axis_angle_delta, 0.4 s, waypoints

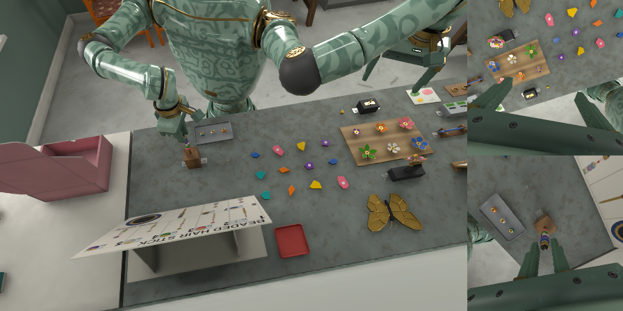R 469 89 182, 0 1 -100, 97 23 0, 21. L 175 580 308, 0 0 -100, 0 -100 0, 110. Base. Camera 749 422 756, -42 -24 -87, -42 91 -5

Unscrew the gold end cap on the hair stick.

right position: 0.0 0.0 0.0; rotation: 0.00 0.01 -1.00 50.8; gripper: 0.7
left position: 0.0 0.0 0.0
base: 0.0 0.0 0.0
